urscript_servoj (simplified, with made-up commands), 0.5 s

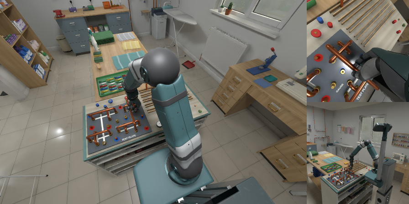R joints -13 26 115 39 103, 496 135 131, -1 60 -80, 1 -80 -60, 9, tips 15 36 124, 24 61 125, 6 61 125. Torso joints 727. Base. Head -21 51. Camera 11 146 792, 58 -22 -78, -35 -94 0
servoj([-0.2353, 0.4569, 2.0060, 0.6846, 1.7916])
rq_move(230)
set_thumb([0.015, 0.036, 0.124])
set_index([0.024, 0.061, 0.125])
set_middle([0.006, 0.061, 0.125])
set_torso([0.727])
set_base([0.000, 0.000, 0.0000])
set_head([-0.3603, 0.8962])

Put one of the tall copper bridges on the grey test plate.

servoj([-0.2332, 0.4640, 1.9995, 0.6883, 1.7944])
rq_move(255)
set_thumb([0.017, 0.053, 0.117])
set_index([0.022, 0.052, 0.122])
set_middle([0.006, 0.051, 0.121])
